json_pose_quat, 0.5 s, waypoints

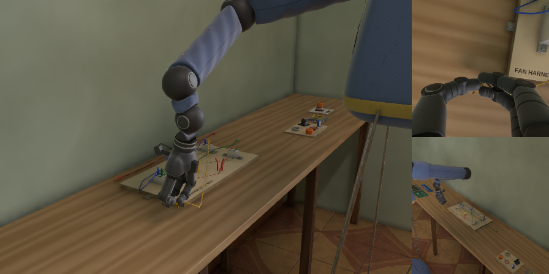R 612 156 54, 24 0 -97, 8 -100 2, 0, tips 0 -11 159, 15 5 159, -15 8 160. Base. Camera -66 1033 604, 52 -80 -31, -84 -54 0
{"arm": {"position": [0.612, 0.156, 0.054], "rotation": [0.007, 0.992, 0.041, 0.120], "gripper": 0.000, "thumb": [0.000, -0.011, 0.159], "index": [0.015, 0.005, 0.159], "middle": [-0.015, 0.008, 0.160]}, "base": [0.000, 0.000, 0.000]}

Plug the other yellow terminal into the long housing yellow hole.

{"arm": {"position": [0.581, 0.124, 0.198], "rotation": [-0.092, 0.960, -0.224, 0.143], "thumb": [0.000, -0.009, 0.158], "index": [0.015, 0.004, 0.159], "middle": [-0.015, 0.004, 0.159]}}
